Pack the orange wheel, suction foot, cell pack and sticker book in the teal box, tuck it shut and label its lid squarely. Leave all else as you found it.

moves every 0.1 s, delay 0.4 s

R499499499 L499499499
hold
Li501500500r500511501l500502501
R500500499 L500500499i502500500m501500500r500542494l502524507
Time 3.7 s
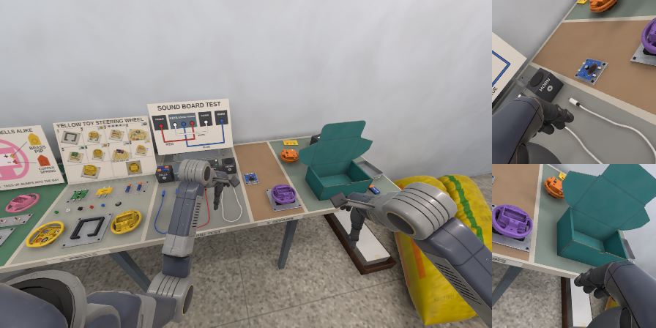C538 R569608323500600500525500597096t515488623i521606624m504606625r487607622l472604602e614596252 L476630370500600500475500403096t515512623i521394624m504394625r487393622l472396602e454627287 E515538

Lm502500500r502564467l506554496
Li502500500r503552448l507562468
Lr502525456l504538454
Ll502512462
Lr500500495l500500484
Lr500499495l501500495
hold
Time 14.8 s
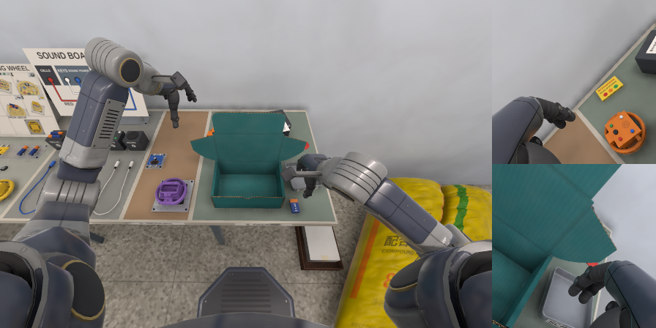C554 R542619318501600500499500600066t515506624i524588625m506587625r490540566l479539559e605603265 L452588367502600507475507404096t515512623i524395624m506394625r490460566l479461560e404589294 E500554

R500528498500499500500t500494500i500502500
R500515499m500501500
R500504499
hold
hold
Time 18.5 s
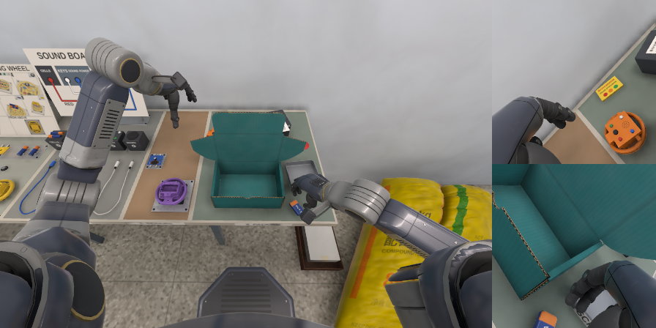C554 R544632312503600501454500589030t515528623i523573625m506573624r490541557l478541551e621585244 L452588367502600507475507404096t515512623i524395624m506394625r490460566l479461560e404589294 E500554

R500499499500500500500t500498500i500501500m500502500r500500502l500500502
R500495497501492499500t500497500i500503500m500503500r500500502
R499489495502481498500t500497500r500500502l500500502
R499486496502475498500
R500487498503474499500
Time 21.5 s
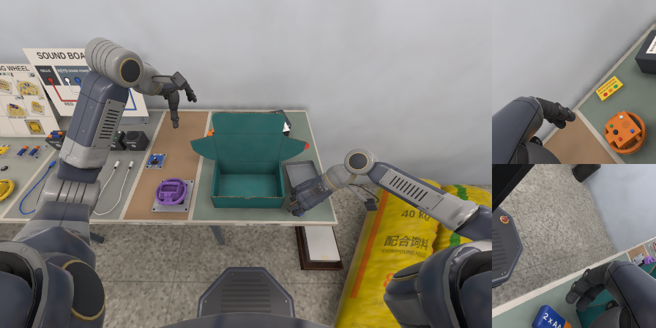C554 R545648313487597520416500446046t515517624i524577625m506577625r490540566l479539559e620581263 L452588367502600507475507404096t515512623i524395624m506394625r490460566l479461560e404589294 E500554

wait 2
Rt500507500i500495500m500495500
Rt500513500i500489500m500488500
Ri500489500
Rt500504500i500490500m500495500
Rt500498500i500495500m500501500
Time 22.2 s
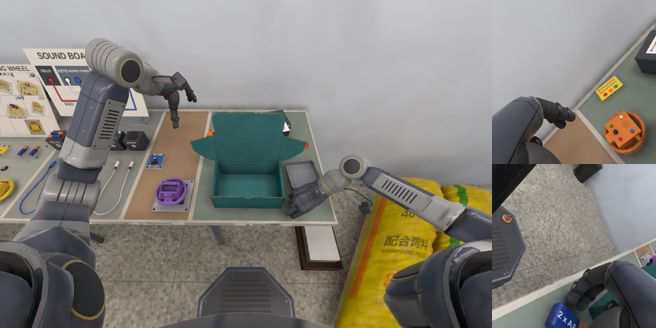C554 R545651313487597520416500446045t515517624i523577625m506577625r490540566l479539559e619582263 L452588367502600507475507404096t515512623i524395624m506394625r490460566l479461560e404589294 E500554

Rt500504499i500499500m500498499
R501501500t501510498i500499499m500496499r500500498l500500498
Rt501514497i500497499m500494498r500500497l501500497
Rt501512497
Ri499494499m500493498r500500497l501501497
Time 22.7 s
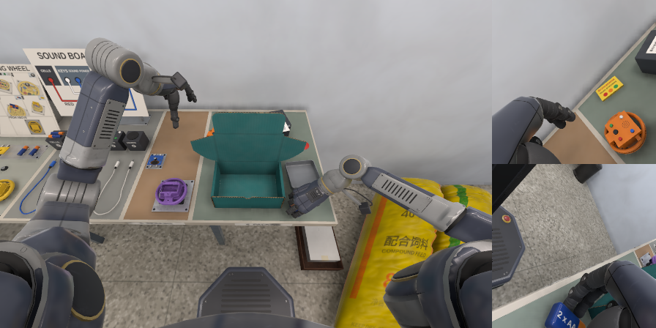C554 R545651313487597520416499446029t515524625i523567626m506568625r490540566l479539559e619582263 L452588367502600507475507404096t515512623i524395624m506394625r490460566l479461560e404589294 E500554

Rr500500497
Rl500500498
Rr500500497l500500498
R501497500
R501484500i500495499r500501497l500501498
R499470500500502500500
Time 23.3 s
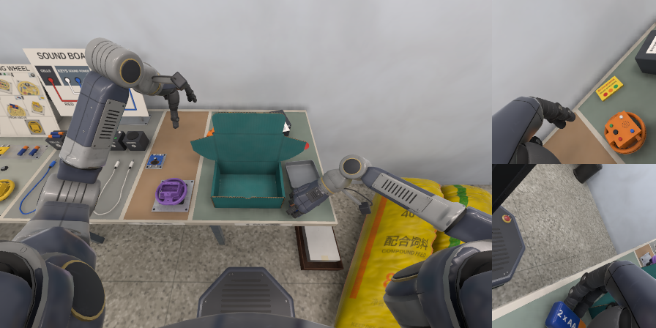C554 R545651313487597520416499446026t515527624i523568625m507567625r490540561l479540555e619582263 L452588367502600507475507404096t515512623i524395624m506394625r490460566l479461560e404589294 E500554

R499463500500509499500t500508498i500496499m499495498r500501498l500501498e508481496
R498463502499515499500i500497499r500501498e508479495
R498467506498518499500l500501499e506482497
R498472510497518499500m500496499r500502499e504485501
R497475512497518500500e502485504
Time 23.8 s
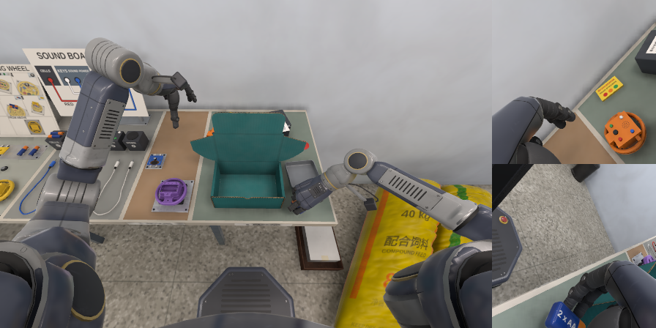C554 R545640314489597521412500452026t515527624i524568625m507567625r490541558l478541552e621577262 L452588367502600507475507404096t515512623i524395624m506394625r490460566l479461560e403589294 E500554

R495476514498518500500
R493475516499517500500
R493478515499514500500
R496487508499507500500
R499496502500502500500
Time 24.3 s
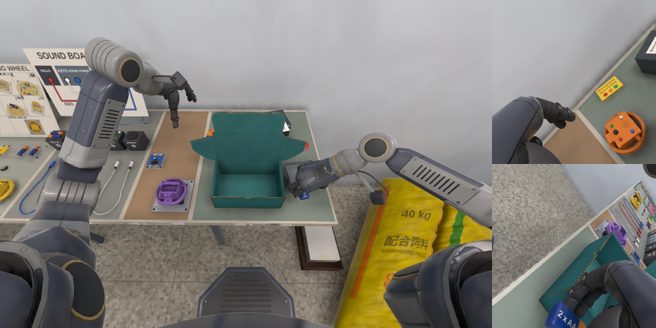C554 R543623320498598518401500488026t515526624i524568625m506567625r490543556l478542551e623568262 L452588367502600507475507404096t515512623i524395624m506394625r490460566l479461560e403589294 E500554

hold
hold
hold
hold
R500500498
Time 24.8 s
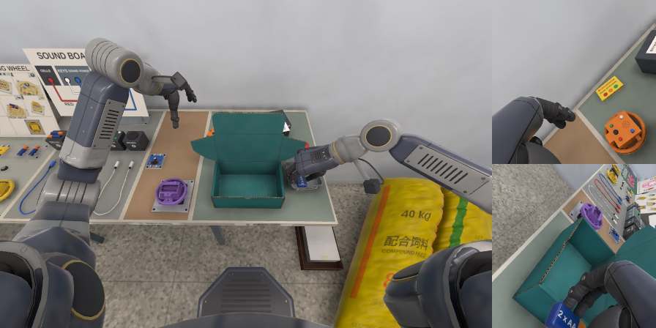C554 R542618324499598517400500497026t515526624i524568625m506567625r490543556l478542551e623564265 L452588367502600507475507404096t515512623i524395624m506394625r490460566l479461560e404589294 E500554

R500499497 B502500500
R500499495 B504500500
R500500494 B505500500
R499500493 B506500500
R499499491 B508499499
R499499490 B509499499
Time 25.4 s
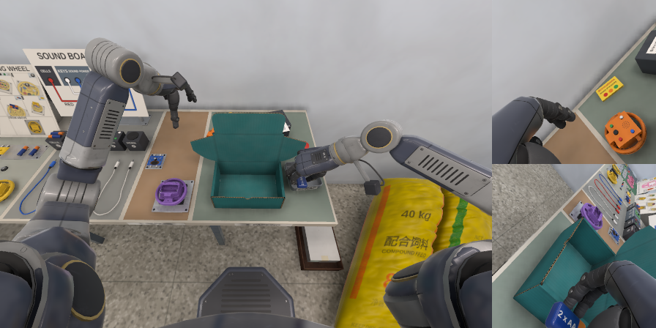C554 R542618323499598518400500497026t515526624i524568625m506567625r490543556l478542551e623564264 L452588367502600507475507404096t515512623i524395624m506394625r490460566l479461560e404589294 E500554

R499500489e502495495 B510500500
R499500488e502495494 B511500500
R498499487 B513499499
R499499486t501508498m500495498 B514499499
R500500485 B514500500
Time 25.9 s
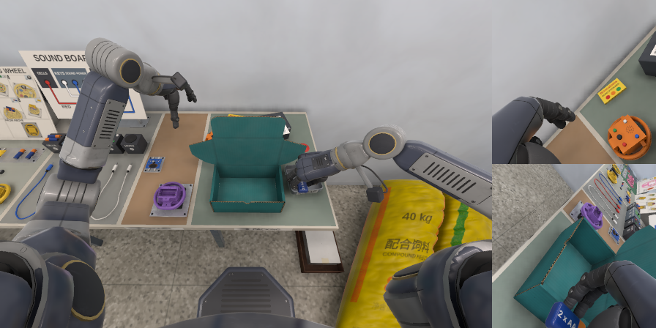C554 R541619319499598518400500497026t515526624i524568625m506567625r490543556l478542551e624563261 L452588367502600507475507404096t515512623i524395624m506394625r490460566l479461560e403589294 E500554

R499500484 B514500500
R498499483 B515499499
R498499483 B516499499
R499499483 B516499499
R499500483e501495490 B516499499
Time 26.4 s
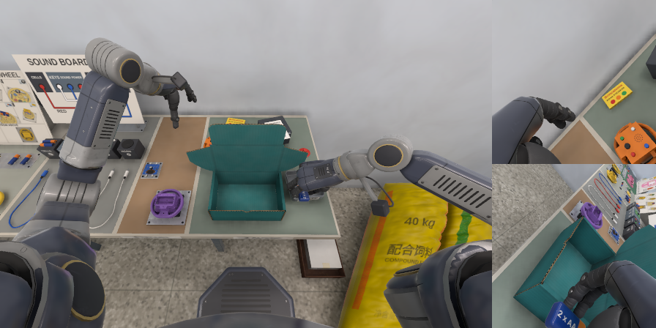C554 R541619311499598518400500497026t516526624i524568625m507567625r490543556l478542551e625563255 L452588367502600507475507404096t515512623i524395624m506394625r490460566l479461560e403589294 E500554

R499500483 B517500500
R499499483500499500500 B516500500
R498499484 B515499499
R498499484 B515499499
R499499484 B515499499
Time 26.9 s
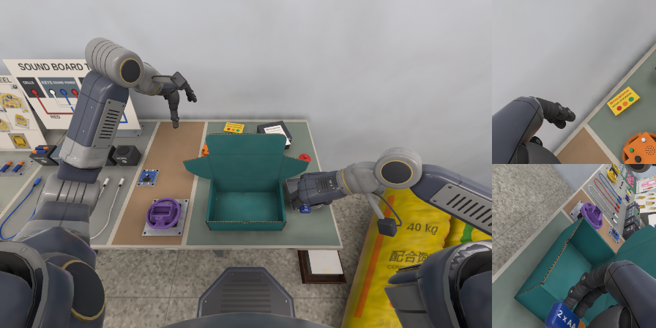C554 R540618302499598518400500497026t516526624i524568625m507567625r490543556l478542551e626561249 L452588367502600507475507404096t515512623i524395624m506394625r490460566l479461560e403589295 E500554

R500500486 B514500499
R499500487 B513500500
R498499487 B512499500
R499499488 B510499500
R500500489 B509500499
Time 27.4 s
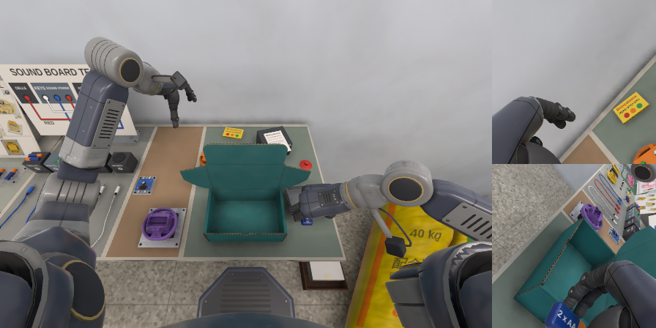C554 R540618294499598518400500497026t516526624i524568625m507567625r490543556l478542551e626561241 L452588367502600507475507404096t515512623i524395624m506394625r490460566l479461560e403589294 E500554

R500500490e499495495 B508500499
R499499492e500495496 B507500500
R499499495 B505500500
R499499496 B504500500
R500499496
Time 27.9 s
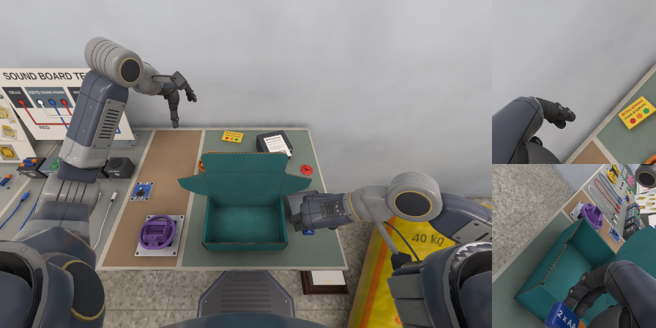C554 R540619288499598518400500496026t516526624i524568625m507567625r490543556l478542551e626561235 L452588367502600507475507404096t515512623i524395624m506394625r490460566l479461560e403590294 E500554

hold
hold
hold
hold
hold
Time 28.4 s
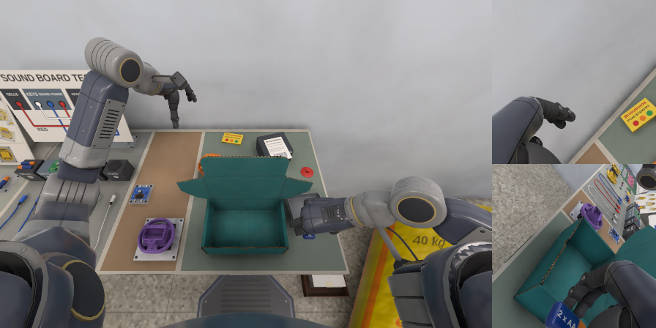C554 R540618286499598518400500497026t516526624i524568625m507567625r490543556l478542551e626560234 L452588367502600507475507404096t515512623i524395624m506394625r490460566l479461560e404589294 E500554

Le494494499
Le486485497
Le481478495
Le480476494
Le481474494
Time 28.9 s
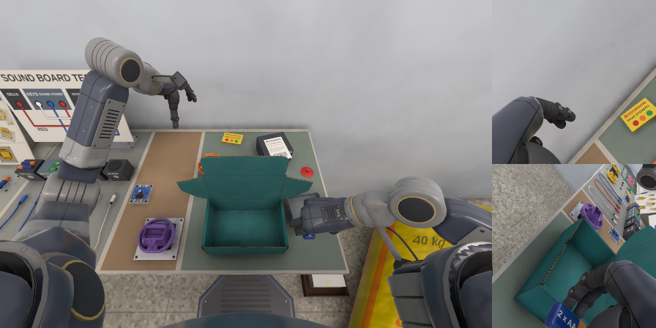C554 R540618287499598518400500497026t516526624i524568625m507567625r490543556l478542551e626560234 L452588367502600507475507404096t515512623i524395624m506394625r490460566l479461560e402588294 E500554

Le487481496
hold
hold
hold
L510512510t500498501i500503501m500502500
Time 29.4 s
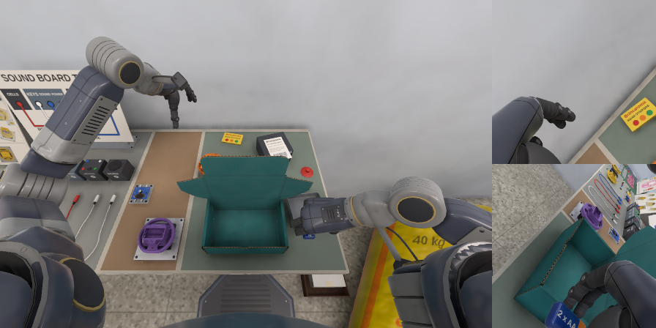C554 R540618287499598518400500497026t516526624i524568625m507567625r490543556l478542551e626560234 L452588367501600507475507404096t515512623i524395624m506394625r490460566l479461560e393576292 E500554

L522525521499499501500t500490501i500513501m500510500
L529533528498498502500t500489501i500515501m500512500
L532536532498497502500t500488501m500512500
L533537533499497502500t500495501i500499500m500502500e532502523
L533537532499498502500t500483501i499505501m500508500r500500498l500499498
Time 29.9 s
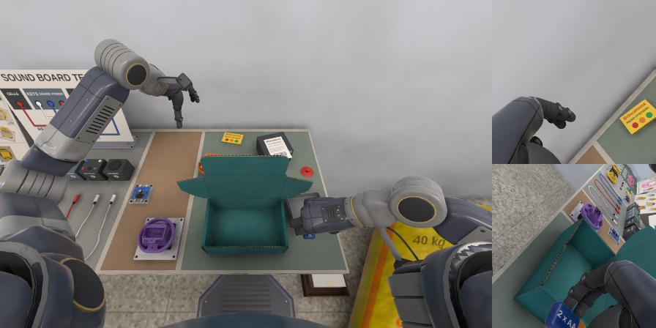C554 R540618287499598518400500497026t516526624i524568625m507567625r490543556l478542551e626560234 L456594372501600506475506403096t515509624i524399626m506397625r490460566l479461560e397577295 E500554

L532538531t500496500i500502500m500502500r500500499l501500500
L530540529500499501500t500485500i499510500m500509500r500500498l500500499
L527542527t500506499i500498499m500499500r500500501l500500501
L522542523501499500500l500500501
L514538514e524508503
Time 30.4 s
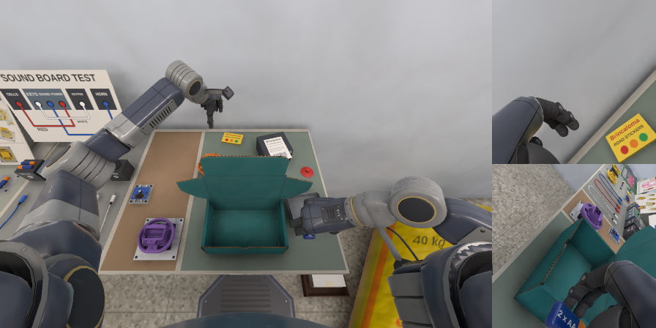C554 R540618286499598518400500496026t516526624i524568625m507567625r490543556l478542551e626560234 L476617391497600501479501402065t515491625i523412626m506410625r490460565l479461559e416579307 E500554

L506532505e513508500
L500519501
Lt500501500
hold
hold
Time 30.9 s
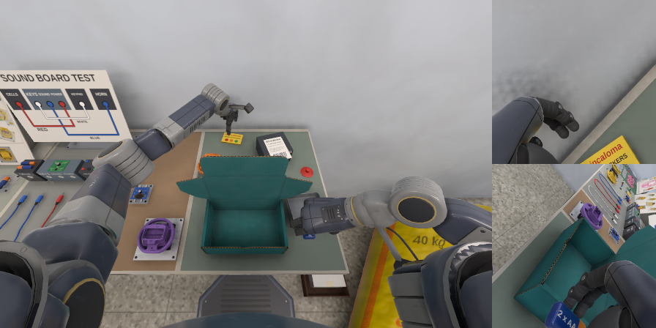C554 R540618286499598518400500497026t516526624i524568625m507567625r490543556l478542551e626560234 L484636400497600501480500402071t515496625i523410625m506410625r490460566l479461560e431583311 E500554

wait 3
L499499499
hold
Rt500507499i499496499
hold
hold
L498510499
L498522499
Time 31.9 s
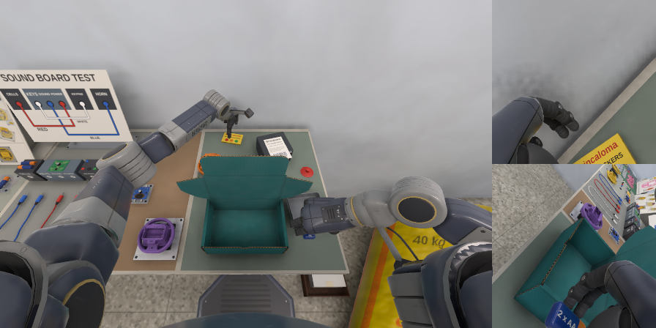C554 R540618286499598518400500497026t516526624i524568625m507567625r490543556l478542551e626560234 L484638400497600502480501402072t515497624i523410625m506410625r490460566l479461560e431584311 E500554

L499525498
L499522498
L499517499
L499513499
L499506499
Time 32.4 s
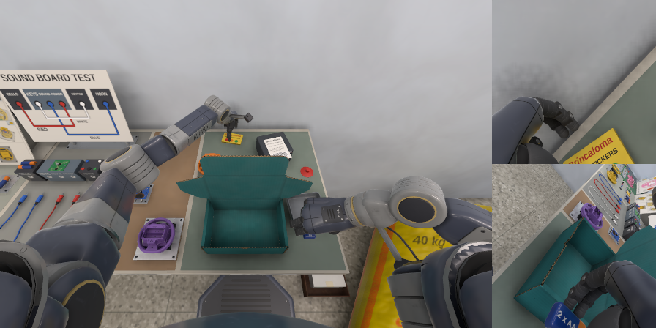C554 R540618286499598518400500497026t515526624i523567625m507567625r490543556l478542551e626560234 L483646400497600501480501402072t515497624i523410625m506410625r490460566l479461560e433587310 E500554

hold
hold
Lt500496500i500505500m500504500
Lt500488500i500512500m500512500
Li500512500
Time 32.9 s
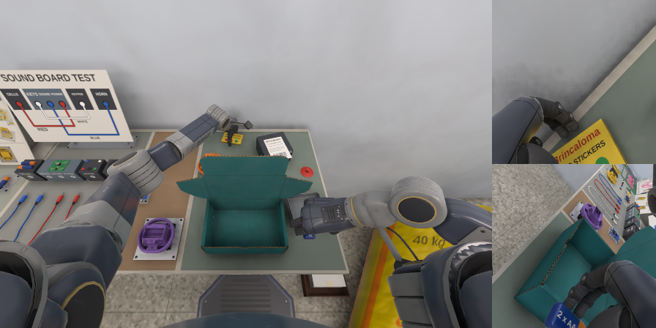C554 R540618287499598518400500497026t515526624i523567625m507567625r490543556l478542551e626560234 L483651400497600501480501402072t515497624i523410625m506410625r490460566l479461560e435589309 E500554

Lt500488500i500505500m500506500
Lt501500500
Lt501496500i500502500m500502499r500500499l500500499
Lt501494500i500503500m500503499r500500497l501500497
Lt501493500i500504500
Lm500503500r500500497
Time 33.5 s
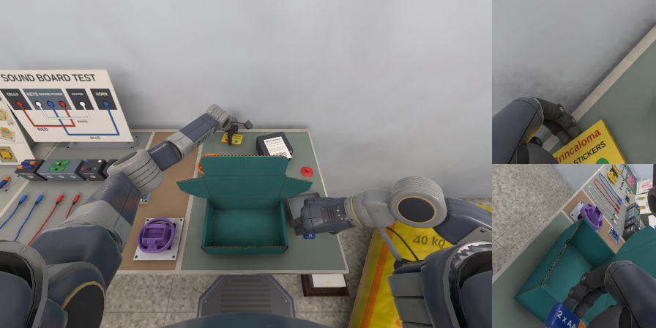C554 R540618287499598518400500497026t515526624i523567625m507567625r490543556l478542551e626560234 L483651400497600501480501402058t514492624i524419625m506419625r490460566l478461559e435589309 E500554

Lr500500497l500500498
hold
L499500498t501492500r500500497l500500498
Rt499508498i500497500 L499491498
L499480498501501500500r500499498l501499498
L499465494501504500500e485489502
L499456487500509500500e479486502
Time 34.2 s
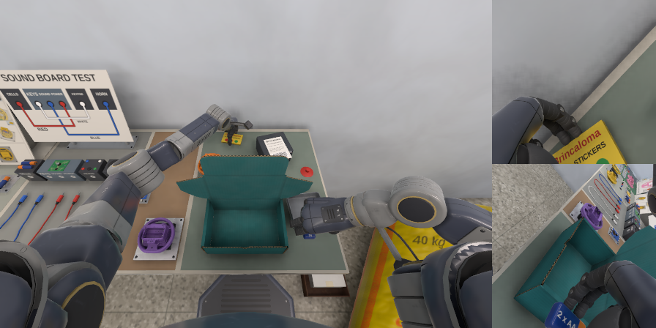C554 R540618287499598518400500497026t515526624i523567625m507567625r490543556l478542551e626560234 L483651400497600501480501402056t515491624i524420625m506420625r490460560l479461555e435589309 E500554

L500452480500513500500e475488498
L500451474500516500500t500493500r500499499l500499499e474490496
L499452471499518500500e476489496
L499454470499518500500e478488496
L500457469499519500500e481488496
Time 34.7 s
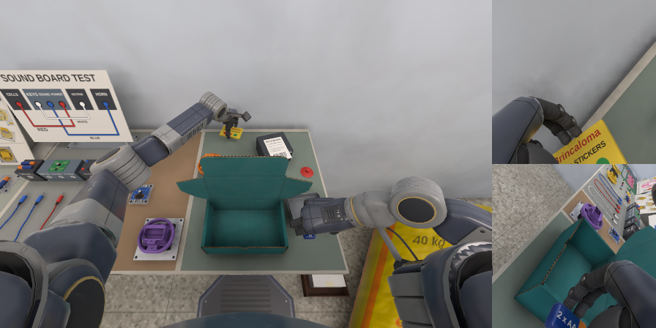C554 R540618286499598518400500496026t515526624i524567626m507567625r490543556l478542551e626560234 L484633395497600503468502405056t515491625i524420626m506420625r490460559l479460553e425585309 E500554

L500459468499520500500e484489496
Rt501508499i499497499 L499461467499520500500e485488496
L499463466499519500500
L499465465499519500500
L499466464499520500500
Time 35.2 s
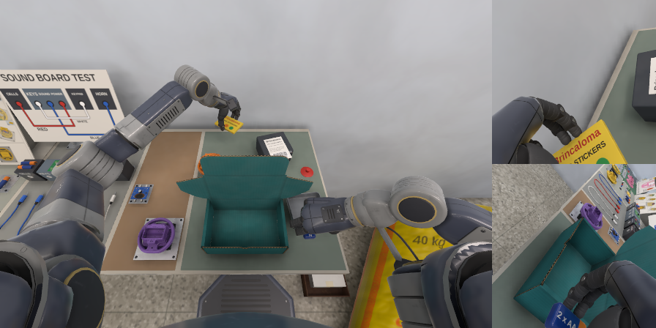C554 R540618286499598518400500496026t515526624i524567626m507567625r490543556l478542551e626560234 L484608379498600504438502422056t515491625i524420626m506420625r490459558l479459553e413579306 E500554

L498466461500520500500
L498466458500519499500e491490497
L498468456499519500500e492488498
L499469453499518500500e493489498
L499471451499517500500e494491498
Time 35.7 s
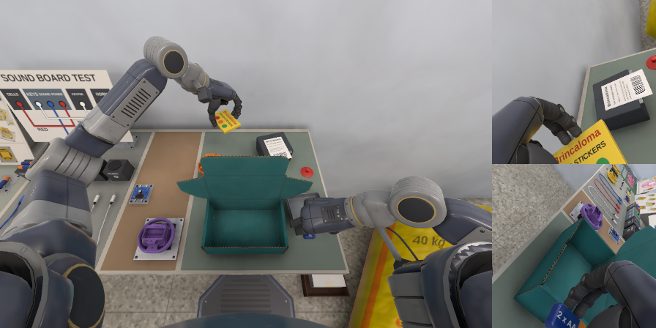C554 R540618287499598518400500496026t515526625i523567625m507567625r490543556l478542551e626560234 L483589360499600505414501450056t515491625i524420626m506420625r490459558l479459553e406574304 E500554

L499474450499515500500e493492497
L499478448499513500500e494493497
L500481447499512500500e496495498
L502486445499510500500e496495498
L503493445499508500500
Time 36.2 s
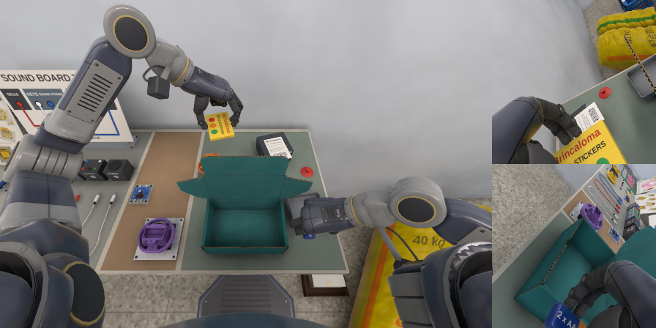C554 R540618287499598518400500496026t515526625i523567625m507567625r490543556l478542551e626560234 L483572332500600505402501482056t515491625i524420626m506420625r490459558l479459553e401569302 E500554

L504505446499506500500
L505517450499505500500
L505531460
L505543471499502500500e494532485
L504550482e495539479
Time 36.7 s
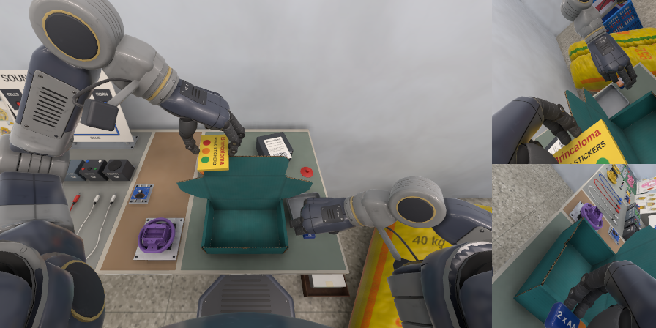C554 R540618287499598518400500496026t515526625i523567625m507567625r490543556l478542551e626560234 L484569305501600505400501496056t515491625i524420626m506420625r490459558l479459553e399568301 E500554

L502552490e496544472
L501553496e497545465
L501553500t499493500r500499500e498542461
L501552502e499537459
L501550504e500530460
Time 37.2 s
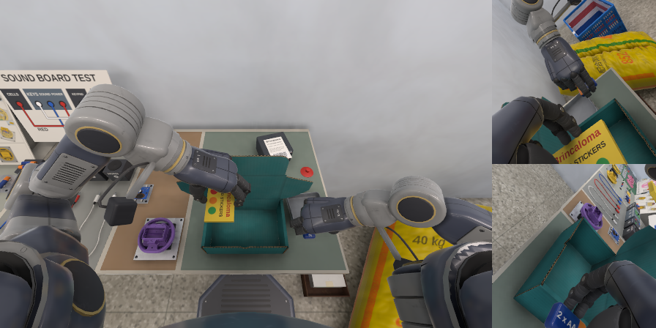C554 R540618287499598518400500497026t515526625i523567625m507567625r490543556l478542551e626560234 L486593292501600503400501500056t515491625i524420626m506420625r490459558l479459552e397586291 E500554

L500544505e500522465
L499536504e500514473
L500520502
L500506500
hold
